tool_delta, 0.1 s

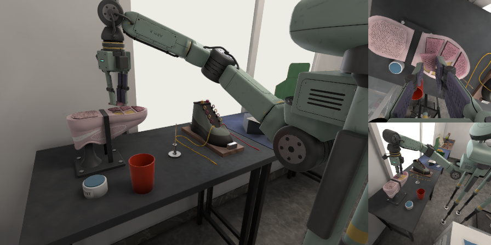R -215 152 634, -2 100 2, 60 0 80, 23. Base. Camera 383, 1 34 94, 100 -3 0

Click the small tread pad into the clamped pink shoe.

R491495506500499519491 B500500500
